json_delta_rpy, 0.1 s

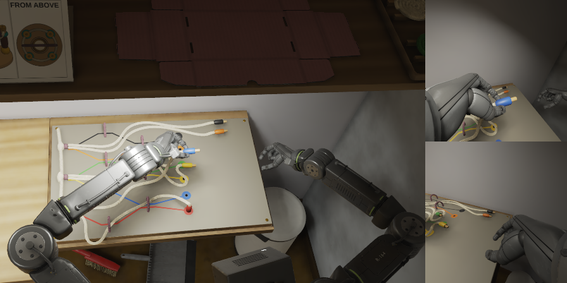R 560 -287 84, 7 57 -82, 99 -13 0, 13, tips 13 22 105, 13 58 105, 5 36 62, -8 34 55, -18 33 50. L 550 -18 244, -9 -71 -70, -99 13 -1, 4, tips 13 -27 104, 14 -51 105, 6 -38 53, -8 -36 48, -18 -35 43. Base. Camera -134 275 1385, 50 -27 -82, -28 -95 14

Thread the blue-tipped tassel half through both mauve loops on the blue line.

{"left": {"position": {"x": 1.9, "y": 19.4, "z": 13.9}, "rotation": {"roll": -1.5, "pitch": 0.3, "yaw": 0.7}, "grip": 0.00}}
